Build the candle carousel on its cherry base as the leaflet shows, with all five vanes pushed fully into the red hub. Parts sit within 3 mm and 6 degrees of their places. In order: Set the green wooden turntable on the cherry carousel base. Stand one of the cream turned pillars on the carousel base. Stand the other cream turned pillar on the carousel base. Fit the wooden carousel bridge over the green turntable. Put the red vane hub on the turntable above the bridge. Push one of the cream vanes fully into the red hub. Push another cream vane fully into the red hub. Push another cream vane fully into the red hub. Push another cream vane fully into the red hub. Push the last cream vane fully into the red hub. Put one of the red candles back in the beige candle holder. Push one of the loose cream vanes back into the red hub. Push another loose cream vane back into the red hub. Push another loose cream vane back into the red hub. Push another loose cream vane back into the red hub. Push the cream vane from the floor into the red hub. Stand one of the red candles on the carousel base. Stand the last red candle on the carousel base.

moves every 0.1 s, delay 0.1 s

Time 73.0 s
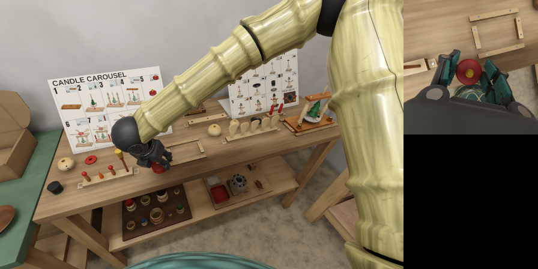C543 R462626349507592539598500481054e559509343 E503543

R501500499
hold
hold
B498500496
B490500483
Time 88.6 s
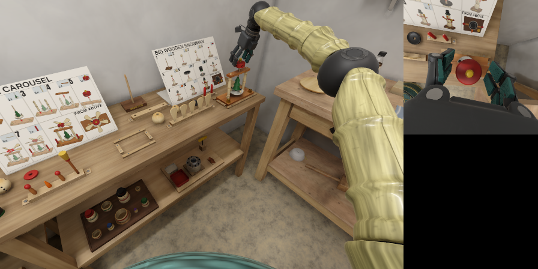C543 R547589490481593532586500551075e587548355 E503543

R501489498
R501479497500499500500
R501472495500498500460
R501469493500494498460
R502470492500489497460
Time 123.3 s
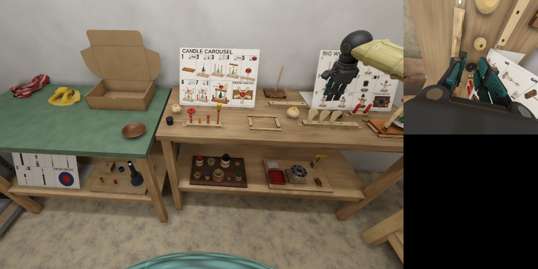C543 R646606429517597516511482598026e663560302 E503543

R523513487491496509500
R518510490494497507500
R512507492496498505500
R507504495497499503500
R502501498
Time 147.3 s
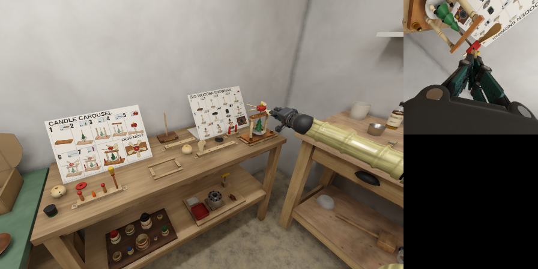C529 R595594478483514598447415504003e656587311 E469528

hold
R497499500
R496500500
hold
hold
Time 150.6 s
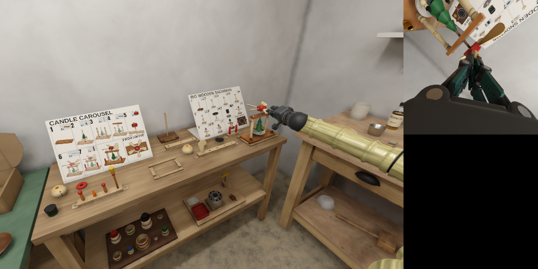C529 R594594486483515597446416503003e653585318 E469528

hold
R497501499500501500500
R496501499501503500500
R493501498501507500500
R490501498502511501500
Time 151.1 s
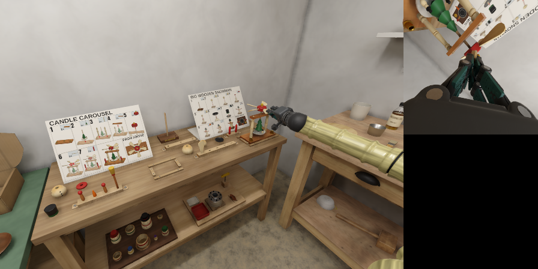C529 R594595486485514598446416504003e653586319 E469528

R487502498502514501500
R485502498503516501500
R484502498503517501500
R484502499503517501500
R484502500503517500500
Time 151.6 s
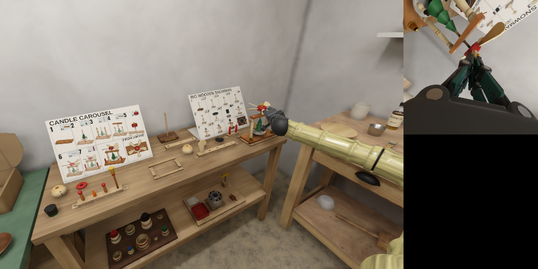C529 R588596485510510599450415514003e648585327 E469528

R485503501503517500500
R485502503502518500500
R486501504502518500500
R486501505501517500500
R487502506500517500500
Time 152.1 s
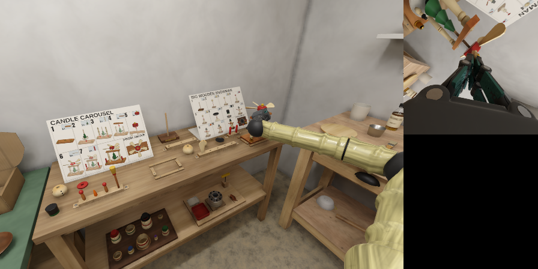C529 R581596486541505591456414525003e637581344 E469528

R488502506500517501500
R489502507500517500500e467501530
R489502508500517500500e464502530
R490504509500517501500e462500529
R492503511500517501500e460500528
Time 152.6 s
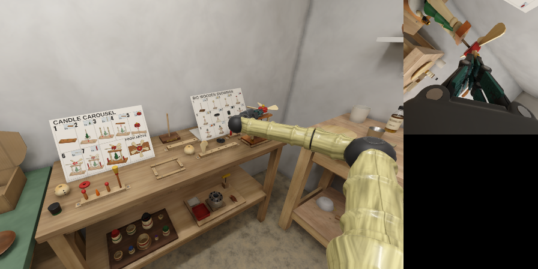C529 R577597491567505574466414537003e622580363 E469528

R493503511499517500500e459500526
R494503510500515500500e461500523
R494502509500513500500
R494499506500510500500
R495499503500507500520
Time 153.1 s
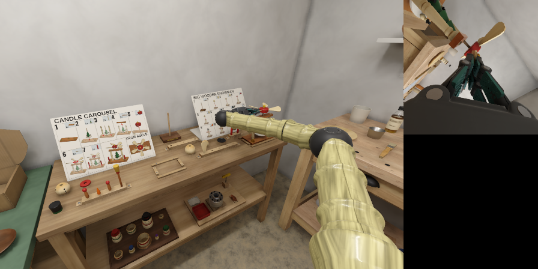C529 R574597497586505551478413545003e603578376 E469528

R497499501500504500500
hold
hold
hold
hold
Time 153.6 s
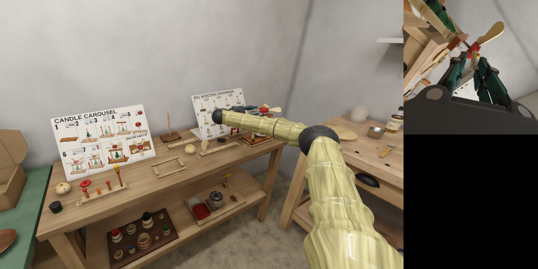C529 R573597498589505544482414547026e597578379 E469528

hold
hold
R501499499
R501498499
hold
hold
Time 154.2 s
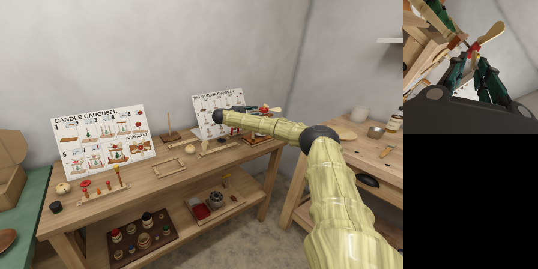C529 R574597498589505545482414547026e597578379 E469528

hold
R493499496
R486499493499500501500
R478499490498498502500
R474499487495497503500
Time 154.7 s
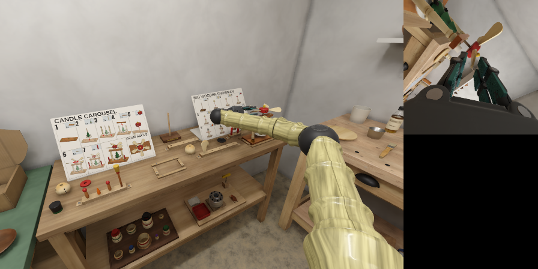C529 R570597496589507545483414548026e597578379 E469528

R475499487491495505500
R476499488489493507500
R478499488487492508500
R478500489487491509500
R477501489487491509500e508499496
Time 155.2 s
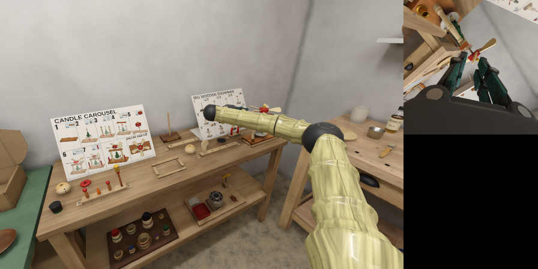C529 R557597490581526553485423562026e599575378 E469528

R478502489486491509500e505501498
R479504489486492509500
R479506489487492508500
R478507489487491508500
R478508489487491509500
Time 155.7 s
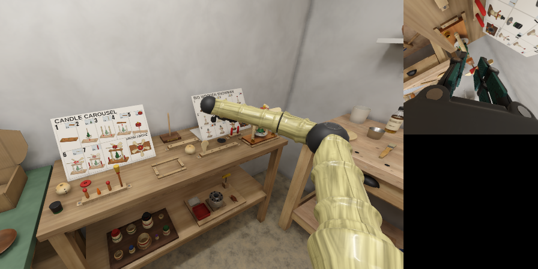C529 R544600484565552555484438577026e602574377 E469528

R479508490486492509500
R480509490486492509500
R479510490487491509500
R479510489487491508500
R479510489486491508500
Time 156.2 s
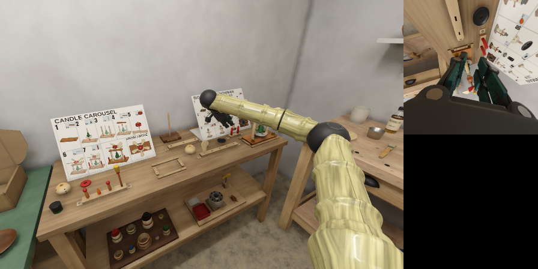C529 R533605478546574548479456587026e602574377 E469528

R479510489486492509500e498505501
R479510489487492509500e498507501
R480510490487491509500
R479510489486491509500
R479509489486492508500
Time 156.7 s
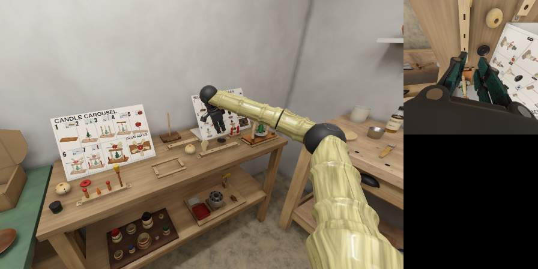C529 R521611472526591533469475592026e600575378 E469528

R479510489487492508500
R479510489487491509500
R481509489487491509500
R481508489488492508500
R483507491490494506500
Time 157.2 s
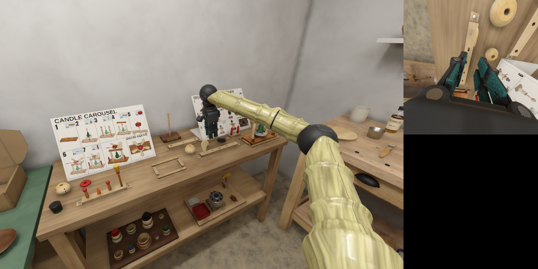C529 R510616466507599512456493590026e596577380 E469528

R487505493492495505500e492508504
R491503495494496504500
R495503497496498502500
hold
R499499499
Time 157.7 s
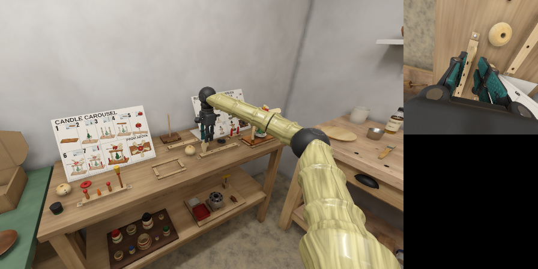C529 R505620463500600500450500587026e592582381 E469528

hold
hold
R499505500e501507499
R499511500
R499515500500499500500
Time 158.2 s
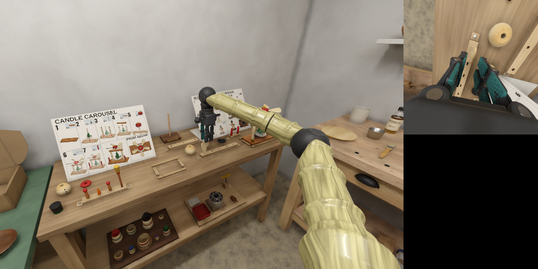C529 R505621463500600500450500587026e592581382 E469528

R499514499
R500512498
R500508499
R500504500
hold
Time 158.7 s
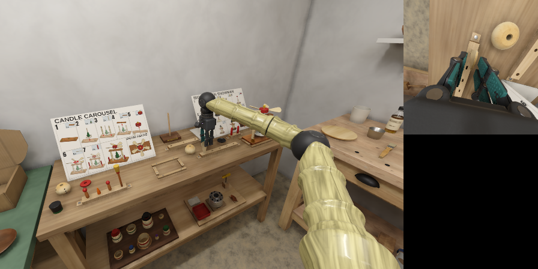C529 R505627463500600500449500586026e593584381 E469528

hold
R499499499500500500474
hold
hold
hold
hold
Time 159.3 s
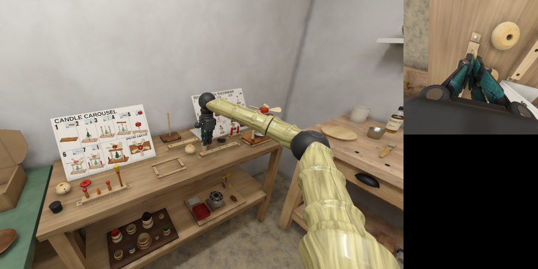C529 R505627463500600500449500586003e593584381 E469528

hold
R500497500
R500493500
R499488500
R499482499
R499481499
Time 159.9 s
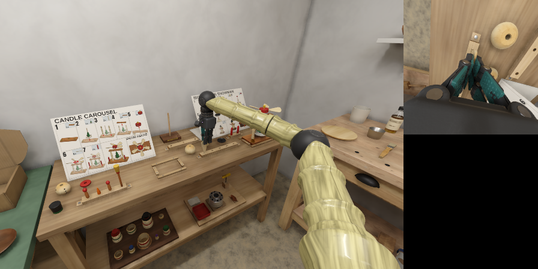C529 R505625463500600499449501586003e592583381 E469528

R500485499
R500492500
R499497500
hold
hold
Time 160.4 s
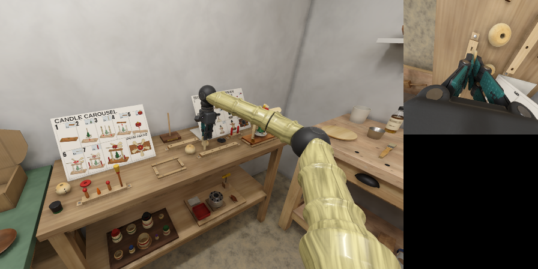C529 R505618463500600500449500586003e592580381 E469528

hold
R505498500502500500500
R513496502506500501500
R525492503511499501500e530502487
R534490504514498501500e538503482
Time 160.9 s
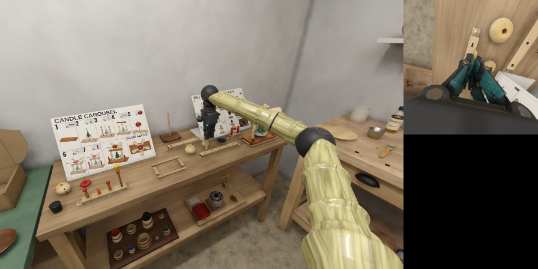C529 R509617464499600506449494586003e595580380 E469528

R540489506516498502500
R542488507517498502500
R542488506518499501500
R541489506518499501500
R542489506518498501500
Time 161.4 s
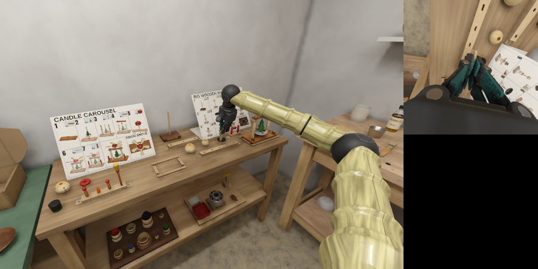C529 R531610468496593537447466578003e618579367 E469528

R542488506518498501500
R542488506518498502500
R541488506518498502500
R541488506518498501500
R541487506518498501500
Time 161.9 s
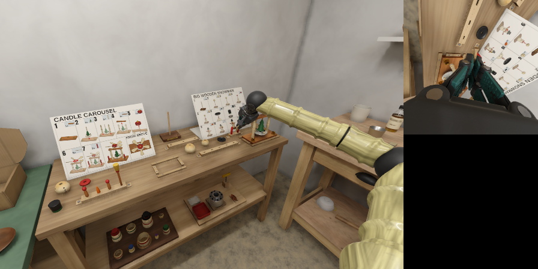C529 R554604472492575566446441560003e640581349 E469528

R542488506518498501500e529499464
R542488505518498501500e527497464
R541488505518498501500e524499465
R541488505518498501500e520500466
R540487505519498501500e517499468
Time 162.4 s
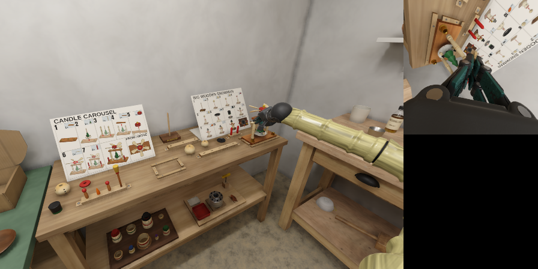C529 R577599475488549587446424535003e653582329 E469528

R540486505519498501500e516499470
R539487505518498502500e513500475
R536487505517498501500
R522492507512499500500
R507496508506500500500
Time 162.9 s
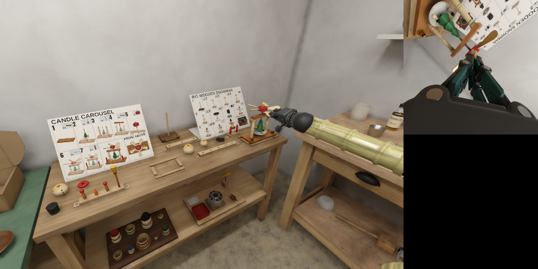C529 R597593478484518597447415507003e658582313 E469528

R499497506
R496496500501500500500
R495496497
hold
hold
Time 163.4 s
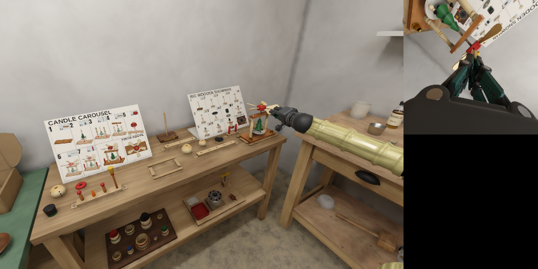C529 R595593478483515597448415504003e655583312 E469528

R496498501
R497499504
R497500506500500501500
R497500506
R498501505
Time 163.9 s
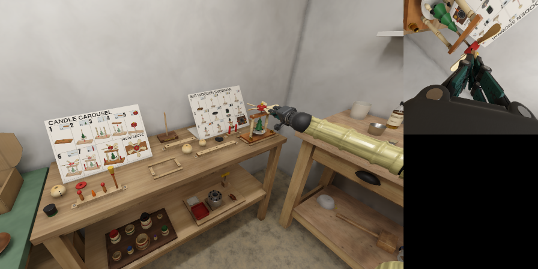C529 R594593480483515598448414504003e655583313 E469528

R498501505
R499501506
R499502506
R499502505
R498502505
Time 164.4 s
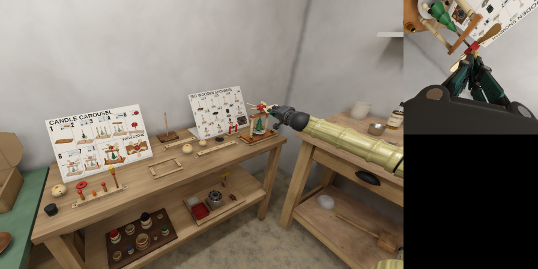C529 R595593484483514598449414504003e654583316 E469528

R498502506
R498501507
R499500506
hold
R499499497
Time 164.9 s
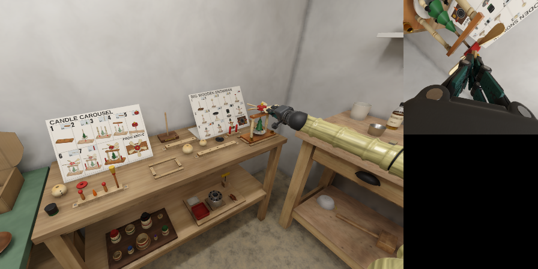C529 R595593487483515597449414504003e653583319 E469528

R499499496
hold
hold
hold
hold
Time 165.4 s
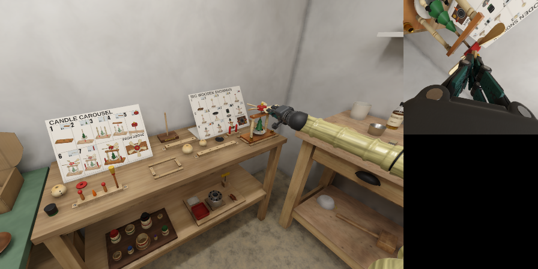C529 R594594486483515597449414504003e653583318 E469528

R498499499
R497499499
hold
hold
hold
R497499499501502500500
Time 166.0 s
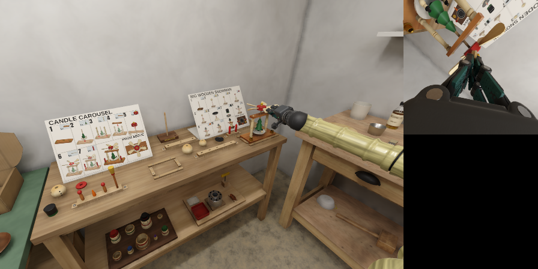C529 R593594486483515597449414504003e653583318 E469528

R495500499501504500500
R493500498502507500500
R490501497502510501500
R487501497503513501500
R485501498503515500500
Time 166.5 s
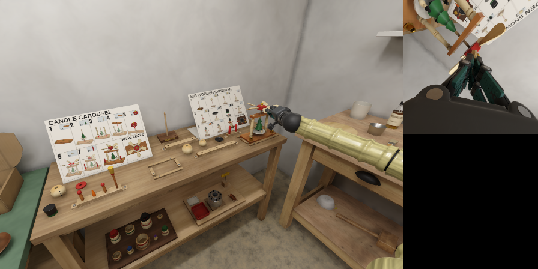C529 R591594485493513599450414508003e651584320 E469528

R484502499503517500500
R484502500504517500500
R484502500504517499500
R485502501503518499500
R485502503502518500500
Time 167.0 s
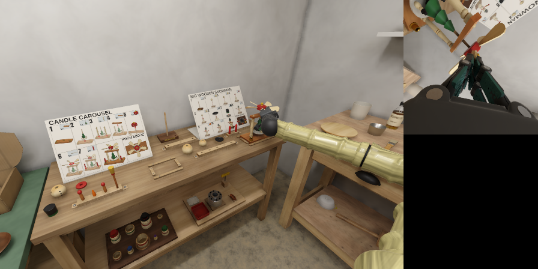C529 R584595484523507597453413517003e644584333 E469528

R486503504501517500500
R487503505501517500500
R488502506500517500500
R489502506500516500500
R491502506500514500500
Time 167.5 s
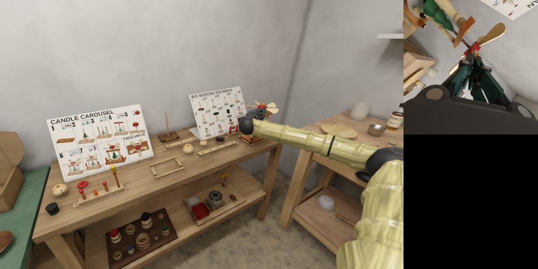C529 R579595487553505585460413530003e631583351 E469528

R494503505500510500500
R497503504499507500520
R501503503499504500500
hold
hold
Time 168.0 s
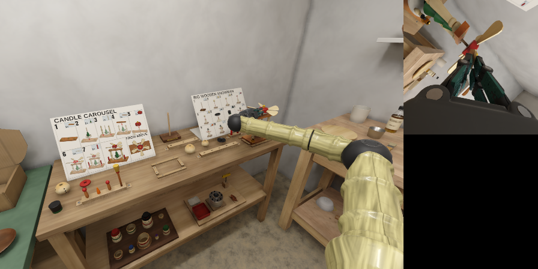C529 R579595492567505574466413536017e625582363 E469528

hold
hold
hold
hold
hold
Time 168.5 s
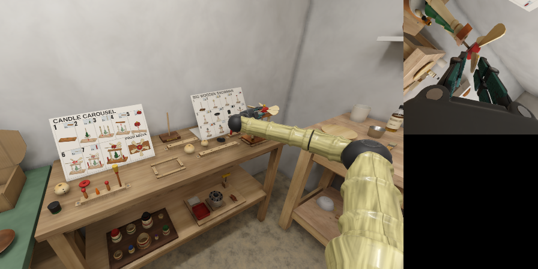C529 R579596491567505574466413537026e623582362 E469528

R497498498
R497498498
hold
hold
hold
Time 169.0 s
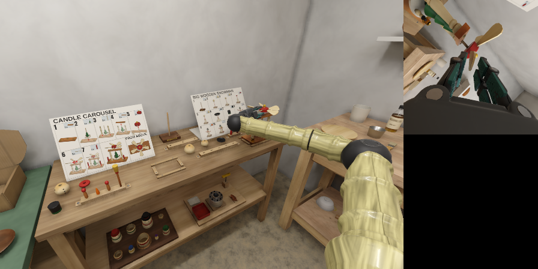C529 R578595491567505574466413537026e624582362 E469528

R502501500
R501501499
R497501494
R490500489500500501500
R484498486501501504500
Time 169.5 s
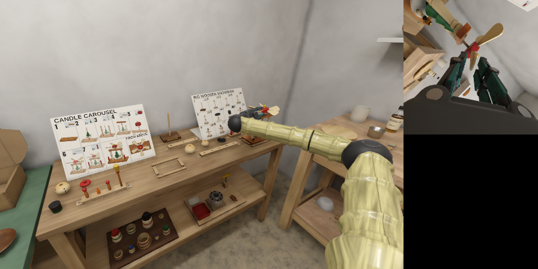C529 R578596490567505574466413537026e625582362 E469528

R480498487501502507504
R480498492502503512500
R481499497503504516500
R482500500502504517500
R484501501502504517500
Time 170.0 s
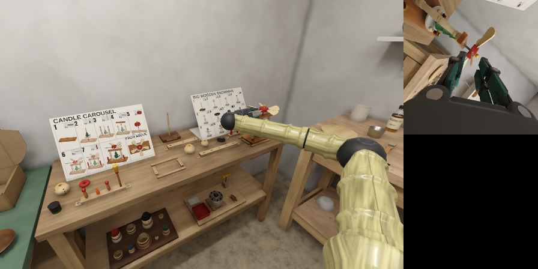C529 R569596485568515572484408535030e620581364 E469528

R487502502502504517500
R488505503502504517500
R490508504502504517500
R490508505503504517500
R490508505503503517500
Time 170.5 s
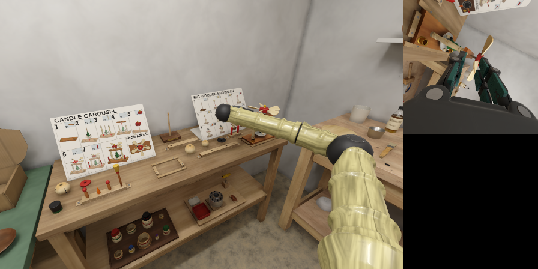C529 R562598487565535567517407532030e616581369 E469528

R492509505503503517500
R493511506502503517500
R493512507502504518500
R494512507503504517500
R493511507503503517500
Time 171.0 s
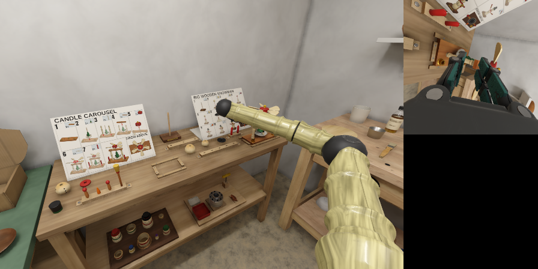C529 R558604491556552565549417525030e614583370 E469528

R493512507503503517500
R493512507503503517500
R493512507502503517500
R494511507502504518500
R494512506503504517500e501521498
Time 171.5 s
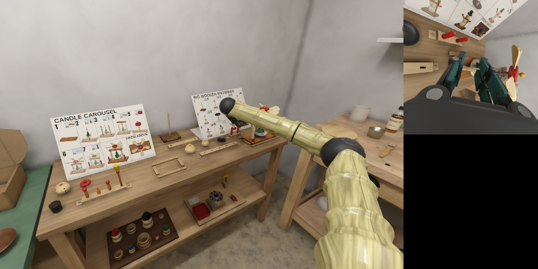C529 R554612495541565564575436517030e614585370 E469528

R493512506503503517500
R494514508503503518500
R494512508503503517500
R493510506503504517500
R493511506503504517500
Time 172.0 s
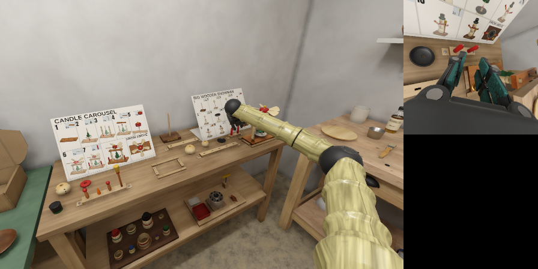C529 R551620500523573565593464508030e614593369 E469528

R493511507503503517500
R494511506503503516500
R495509505502502513500
R496506504502502510500
R497504502501501507500
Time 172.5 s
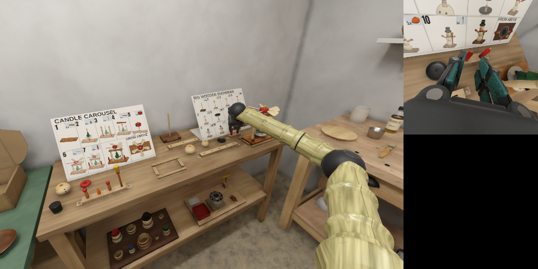C529 R547626503505574567600493501030e616595368 E469528

R498501501501500505500
R498499500
hold
hold
hold
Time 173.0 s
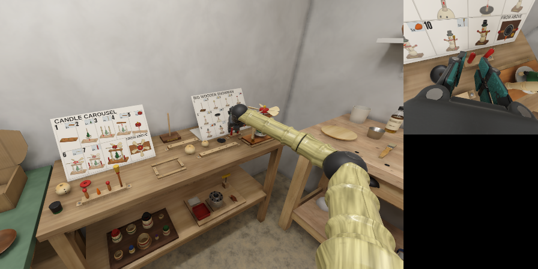C529 R546627504500573568600501499030e617596367 E469528

hold
hold
R501500500
R502501501
hold
